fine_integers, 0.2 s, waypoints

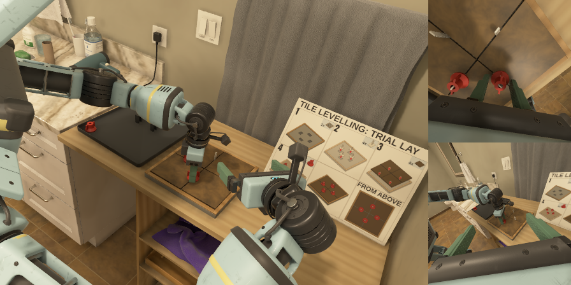R 541 -314 324, 23 92 -31, 97 -26 -4, 110. L 594 -21 47, -1 0 -100, -57 -82 0, 44. Base. Camera 168 -695 752, 47 66 -59, 85 -50 13
54077,-31413,32385,-16633,-12389,-11698,11000,59385,-2083,4692,-29960,9446,85,4428,0,0,0

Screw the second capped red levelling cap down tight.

54072,-31423,32406,-16631,-12386,-11699,11000,59326,-2182,4709,-31368,1918,83,4428,5,-7,0
